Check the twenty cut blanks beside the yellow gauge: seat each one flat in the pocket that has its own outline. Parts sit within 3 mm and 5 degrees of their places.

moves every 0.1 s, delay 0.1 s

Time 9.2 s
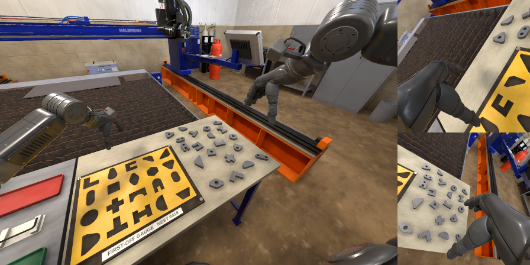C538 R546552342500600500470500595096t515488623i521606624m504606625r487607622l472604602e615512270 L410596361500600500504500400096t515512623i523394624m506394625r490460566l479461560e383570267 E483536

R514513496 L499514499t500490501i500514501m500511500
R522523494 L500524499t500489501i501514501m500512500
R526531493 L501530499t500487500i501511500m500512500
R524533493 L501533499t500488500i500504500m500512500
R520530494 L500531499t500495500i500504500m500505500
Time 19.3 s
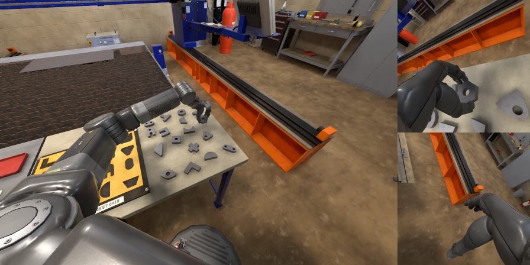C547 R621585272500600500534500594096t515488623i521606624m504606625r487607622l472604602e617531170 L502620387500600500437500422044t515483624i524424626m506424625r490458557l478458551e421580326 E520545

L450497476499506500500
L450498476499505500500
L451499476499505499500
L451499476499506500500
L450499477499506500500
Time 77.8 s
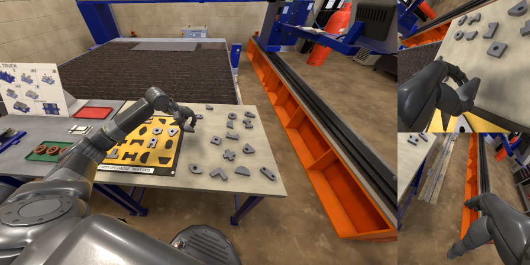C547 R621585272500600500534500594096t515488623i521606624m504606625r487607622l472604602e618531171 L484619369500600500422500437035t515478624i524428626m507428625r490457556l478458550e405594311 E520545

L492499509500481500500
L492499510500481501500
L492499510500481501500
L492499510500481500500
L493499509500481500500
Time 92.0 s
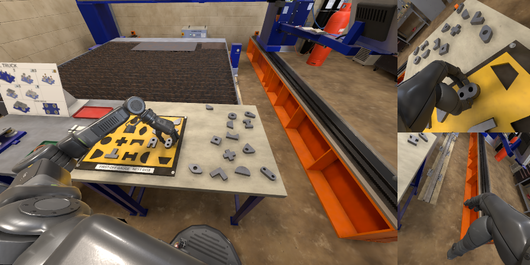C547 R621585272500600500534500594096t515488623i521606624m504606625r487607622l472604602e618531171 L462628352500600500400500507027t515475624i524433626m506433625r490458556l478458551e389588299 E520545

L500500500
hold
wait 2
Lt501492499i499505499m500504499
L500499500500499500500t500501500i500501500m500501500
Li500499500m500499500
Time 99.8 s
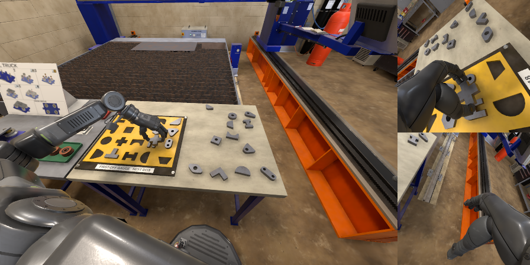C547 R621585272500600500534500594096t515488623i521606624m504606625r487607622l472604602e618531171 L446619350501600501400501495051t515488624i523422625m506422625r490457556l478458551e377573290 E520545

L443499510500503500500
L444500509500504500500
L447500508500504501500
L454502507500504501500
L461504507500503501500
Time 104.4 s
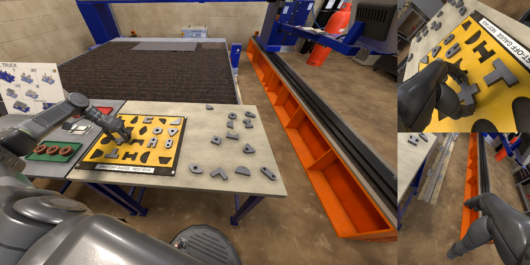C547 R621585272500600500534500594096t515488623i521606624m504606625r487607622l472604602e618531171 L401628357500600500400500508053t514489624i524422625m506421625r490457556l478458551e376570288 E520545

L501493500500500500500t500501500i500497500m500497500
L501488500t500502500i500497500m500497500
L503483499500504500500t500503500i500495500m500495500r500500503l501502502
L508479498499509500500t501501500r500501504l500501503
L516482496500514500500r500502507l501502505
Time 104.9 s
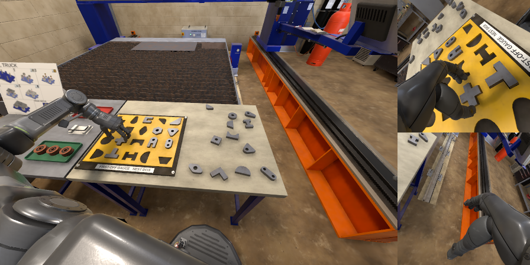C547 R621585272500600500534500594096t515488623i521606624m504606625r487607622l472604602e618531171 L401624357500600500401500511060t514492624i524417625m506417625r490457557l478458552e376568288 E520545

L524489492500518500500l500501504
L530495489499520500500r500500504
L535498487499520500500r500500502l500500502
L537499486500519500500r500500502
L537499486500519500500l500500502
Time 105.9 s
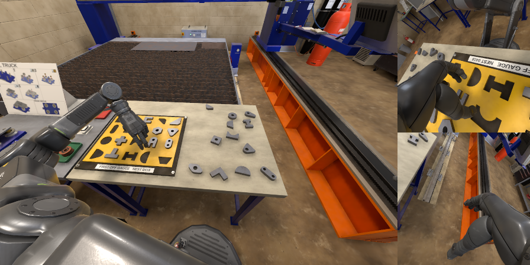C547 R621585272500600500534500594096t515488623i521606624m504606625r487607622l472604602e618531171 L433619344500600500429499570062t515492624i524415625m506415625r490459566l478460559e384580298 E520545

L537500486500520499500e515499519
L536500486499519500500e517499520
L536500486499519500500e519500521
L537499486500519499500e521498521
L537499486500520499500e523497522
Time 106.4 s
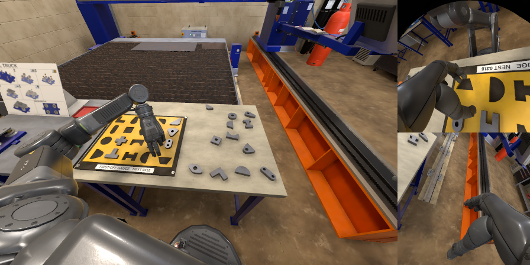C547 R621585272500600500534500594096t515488623i521606624m504606625r487607622l472604602e618531171 L452619337499600500458500591062t515492624i524415625m506415625r490459566l479460560e393580308 E520545

L536499486500519500500e525495523
L536500486500519500500e527494523
L537499486500520500500e530492523
L537499486499520499500e533490523
L536500486499519499500e535489522
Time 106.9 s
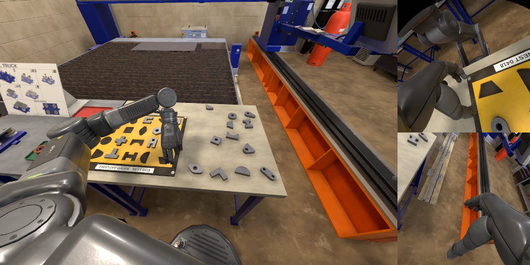C547 R621585272500600500534500594096t515488623i521606624m504606625r487607622l472604602e618531171 L471619329499600501492499600062t515492624i524415625m506415625r490459566l479460560e406578320 E520545

L535500486500519500500e537486521
L532499487500520500500e537484519
L528499489500519499500e534484515
L522503491500518499500e531485512
L516507494500517500500e528487509
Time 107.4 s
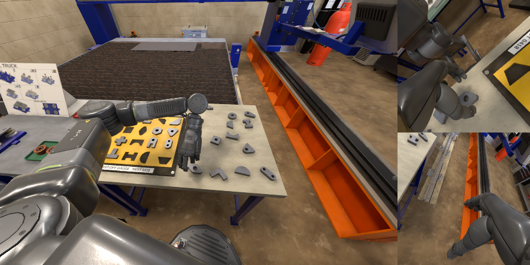C547 R621586272500600500534500594096t515488623i521606624m504606625r487607622l472604602e618531171 L488619322500600500528500596062t515492624i524415625m506415625r490459566l479460560e425570330 E520545

L511510496500514500500e522491506
L507510497500511499500e516497503
L503511498500507499500e509503501
L501509499500504500500e505505500
L500505500e502503500
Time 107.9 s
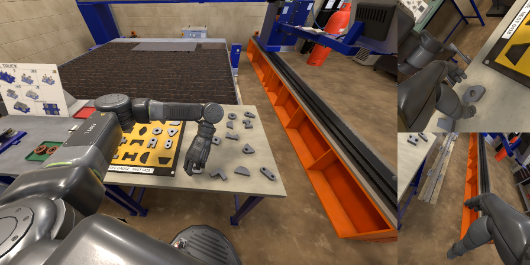C547 R621586272500600500534500594096t515488623i521606624m504606625r487607622l472604602e618531171 L494624320500600500549500587062t515492624i524415625m506415625r490459566l479460560e435567333 E520545

Le500501500
L499500501
hold
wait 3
L498500500
hold
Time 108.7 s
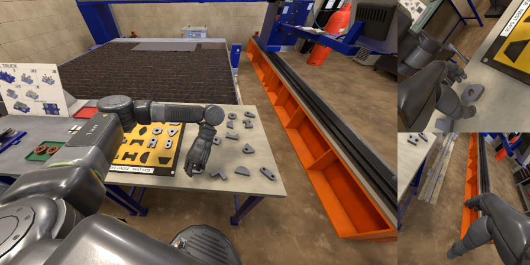C547 R621586272500600500534500594096t515488623i521606624m504606625r487607622l472604602e618531171 L494625320500600500550500586062t515492624i524415625m506415625r490459566l479460560e436568333 E520545

L498500500
hold
L499499500
hold
L499503500t500494500i500505500m500505500
L499511500
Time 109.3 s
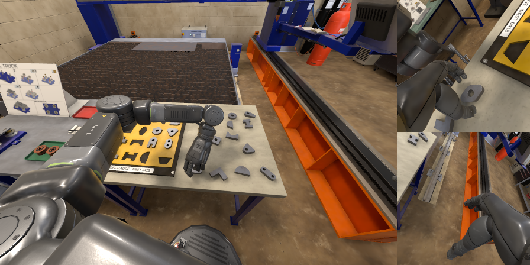C547 R621586272500600500534500594096t515488623i521606624m504606625r487607622l472604602e618531171 L494625320500600500550500586062t515492624i524415625m506415625r490459566l479460560e435568333 E520545

L499514500i500505500m500505500
L499512500t500497500i500502500m500502499r500500499
L499507501t500492500i499504500m500504499r500500498l500500498
Lt500499500i500501500m500501500r500501500l500501500
Lt500494500i500504500m500504500r500500499l500500499
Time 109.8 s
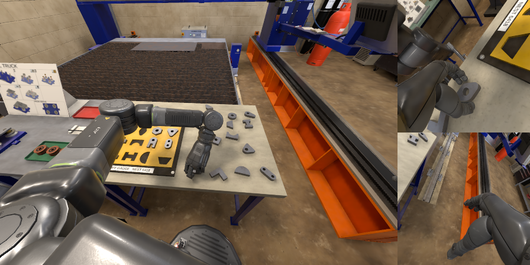C547 R621586272500600500534500594096t515488623i521606624m504606625r487607622l472604602e618531171 L494631320500600500550500586046t515483624i523422625m506422625r490459565l479460559e436571332 E520545

Lt500503500i500499500m500499500r500500501l500500501
Lm500499500
Lt500499500i500503500m500502500
L499500500t500495500i500505500m500504500
Lt500495500m500504500
Lt500496500i500505500m500504500
Lt500496500i500505500m500504500
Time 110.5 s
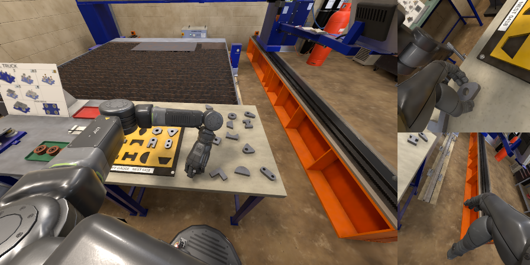C547 R621586272500600500534500594096t515488623i521606624m504606625r487607622l472604602e618531171 L494631320500600500550500586039t515480624i524426625m506425625r490460566l479461560e436571332 E520545

Lt500501500i500505500m500504500
Lt500499500i500501500m501500500
Lt500493498i500503499m500502499r500500499l500500499
Lt501485497i499505499m500504499r500500497l500500497
Lt501483496i499507498m500506498l501500497
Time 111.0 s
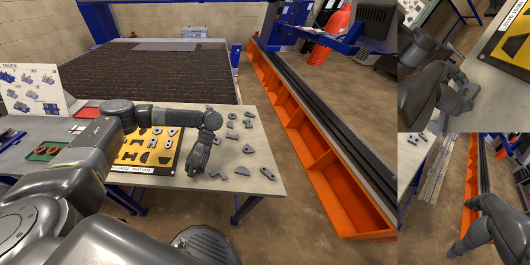C547 R621586272500600500534500594096t515488623i521606624m504606625r487607622l472604602e618531171 L494631320500600500550500586035t515479624i524429625m506428625r490460566l479461559e436571332 E520545

L499498500t501485497r500500497
L499494500t501485497i499508498m500508498r500500497l501499498
L499489500l500500498
L497482502500496500500r500500497l500500498e495489501
L494476505500490500500r500500497l500500498e488486500
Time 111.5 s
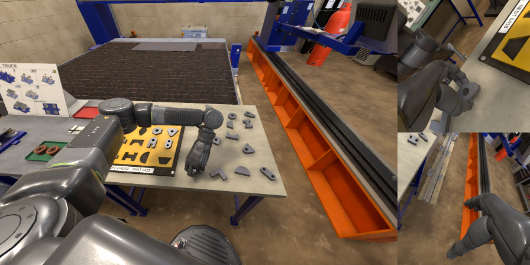C547 R621586272500600500534500594096t515488623i521606624m504606625r487607622l472604602e618531171 L494628320500600500550500587034t515477624i524429625m506429625r490460561l479460555e435570332 E520545

L488476509500485500500e479487498
L482481513500482500500r500499497l500499498e473490495
L476488518499481500500e468494492
L473492521500481499500e467495490
L471497522500480500500t502485497r499499499l500499499e468497489
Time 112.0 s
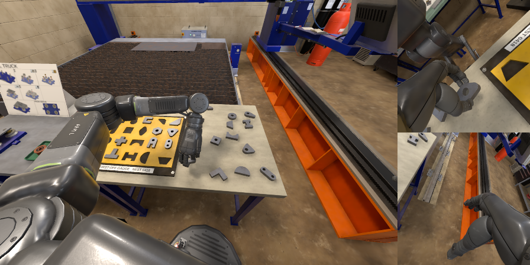C547 R621586272500600500534500594096t515488623i521606624m504606625r487607622l472604602e618531171 L486619326500600500523500597034t515477624i524429625m506429625r490459557l479459552e424565330 E520545

L471498522500480500500e470497488
L471499522500480500500e473498488
L471499522500481500500r500499499e474498487
L471500522500481500500e476498487
L472499522500481500500e478498487
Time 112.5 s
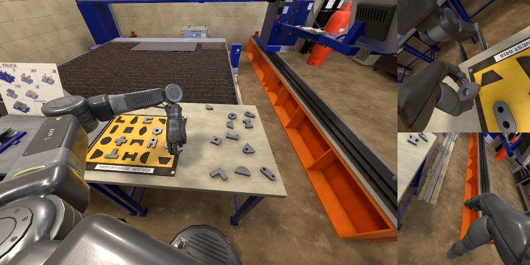C547 R621585272500600500534500594096t515488623i521606624m504606625r487607622l472604602e618531171 L471619338500600500487500599034t516477624i524429625m506429625r490458556l478458551e409563324 E520545

L472499522500480500500e480499487
L472499522501480500500e482498488
L471499522501481500500e483497488
L472499521500481500500e486498490
L472499522500480500500e487498490
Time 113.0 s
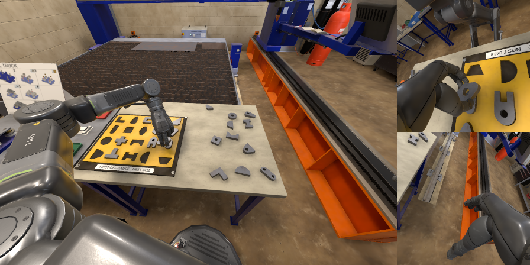C547 R621586272500600500534500594096t515488623i521606624m504606625r487607622l472604602e618531171 L456619349500600500453500588034t516477624i524429625m506429625r490458556l478458551e399563317 E520545

L472499522500480501500
L472499522500481501500
L472499522500481500500
L472499521501480500500
L472499521501480500500
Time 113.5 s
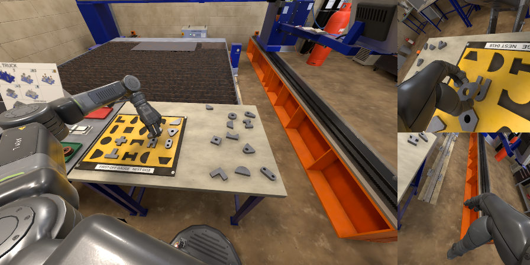C547 R621585272500600500534500594096t515488623i521606624m504606625r487607622l472604602e618531171 L442619361500600499425500566034t516477624i524429625m506429625r490458556l478458551e394562313 E520545

L472499522500481500500
L473499522500481500500
L476501520500481501500
L478503517501480501500
L482505514501481500500e494498494
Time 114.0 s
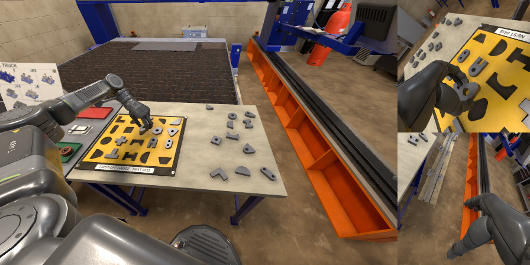C547 R621585272500600500534500594096t515488623i521606624m504606625r487607622l472604602e618531171 L428619371500600499407500536034t516477624i524429625m506429625r490458556l478458551e391563311 E520545

L486507510501483500500
L491509507500486500500
L494511505500489501500
L497510503500493500500
L499508501501496500500
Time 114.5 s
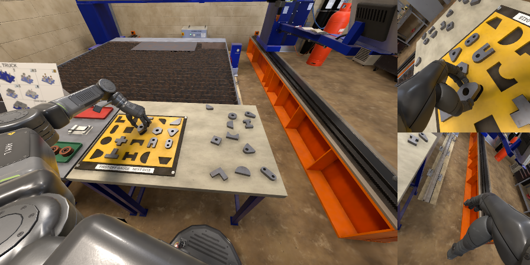C547 R621585272500600500534500594096t515488623i521606624m504606625r487607622l472604602e618531171 L422624376500600500401500511034t516477624i524429625m506429625r490458556l478458551e389563308 E520545

L500504500
Lt500485497
hold
L501499500
hold
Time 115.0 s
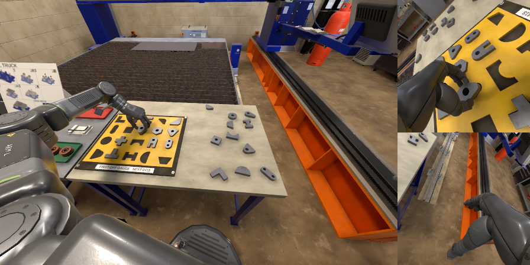C547 R621585272500600500534500594096t515488623i521606624m504606625r487607622l472604602e618531171 L422626376500600501400500508034t515477624i524429625m506429625r490458556l478458551e388564308 E520545

hold
hold
L502498500
L503498500499500500500
hold
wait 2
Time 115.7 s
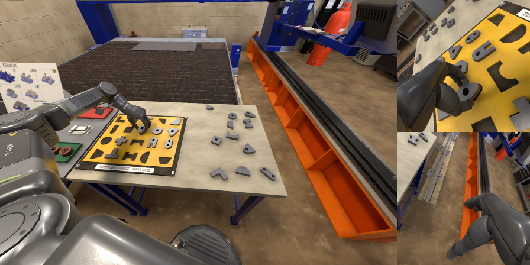C547 R621585272500600500534500594096t515488623i521606624m504606625r487607622l472604602e618531171 L422626376500600500400500508034t515477624i524430625m506429625r490458556l478458551e389564308 E520545

L500499499502499501500
L501500498503497501500
L500501498
L500501499
L501501500
L501502501
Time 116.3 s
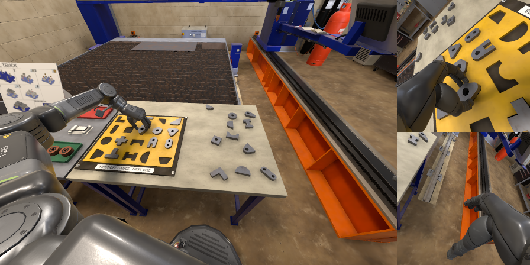C547 R621585272500600500534500594096t515488623i521606624m504606625r487607622l472604602e618531171 L422627376499600502400499506034t515477624i524429625m506429625r490458556l478458551e387564306 E520545

hold
L500501500
hold
hold
hold
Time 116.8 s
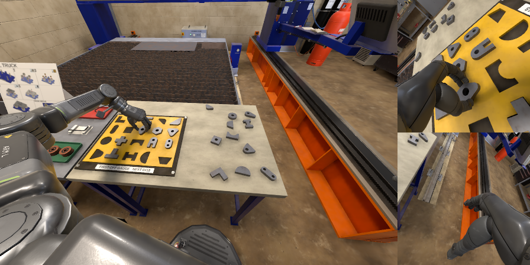C547 R621585272500600500534500594096t515488623i521606624m504606625r487607622l472604602e618531171 L422628376499600502400499506034t515477624i524429625m506429625r490458556l478458551e387564306 E520545

L501499500t501492499i499504500m500504499
L501499500500501500500t499500500i500501500m500501500
Lt500501500i500499500m500499500
L501497500t500501500i500498500m500498500
L500493500499500500500t500501500i500497500m500497500
L501488500498500499500t500502500i500497500m500497500
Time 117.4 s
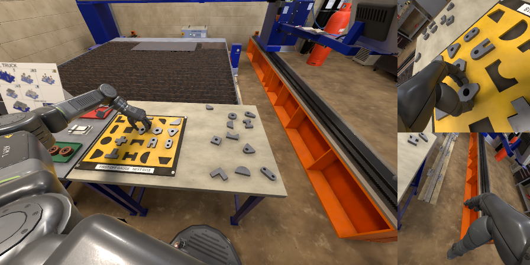C547 R621585272500600500534500594096t515488623i521606624m504606625r487607622l472604602e618531171 L422628376499600502400499507037t515480625i524428625m506427625r490458556l478458551e387564306 E520545

L505483499498504499500t500504500i500496500m500497500r500501502l500501501
L510479496499509500500r500501504
L521482491500514500500t500502500l501502505
L532488485500517500500r500501506l500500504
L543494480499518500500r500501505l500501503e506496506
